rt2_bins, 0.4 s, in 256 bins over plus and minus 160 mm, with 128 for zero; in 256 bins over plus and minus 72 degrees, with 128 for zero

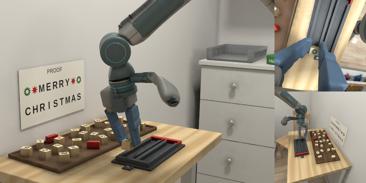R 516 225 58, -12 -21 -97, -99 4 12, 24. Camera 58 1133 394, 44 -88 -20, -89 -45 1

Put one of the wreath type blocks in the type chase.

0 128 127 126 128 128 128 211
